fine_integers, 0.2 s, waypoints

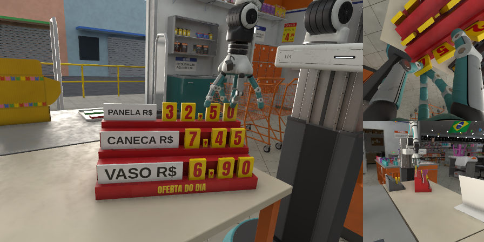R 424 -47 220, 0 -2 -100, -32 -95 2, 12, tips 0 -15 146, 89 -29 145, 7 11 147, -7 12 146, -89 -29 145. Base. Camera 924 474 338, -50 -82 -26, -86 51 6
42428,-4731,22017,30774,-5004,71,1210,0,-1481,14624,8897,-2898,14503,713,1146,14683,-747,1167,14597,-8946,-2906,14454,0,0,0

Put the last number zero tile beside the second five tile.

42582,-4564,25715,30764,-5141,92,3818,0,-2930,14568,10735,-3455,13396,1682,2306,14608,-1586,2221,14624,-10689,-3466,13343,-31,-55,0
